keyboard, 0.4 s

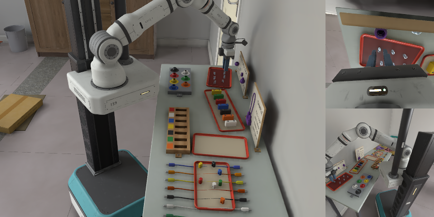R 344 801 1597, 0 100 -1, 12 -1 -99, 20. Base. Camera 846, 0 56 83, 100 0 0

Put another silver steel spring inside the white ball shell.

> f6 w1
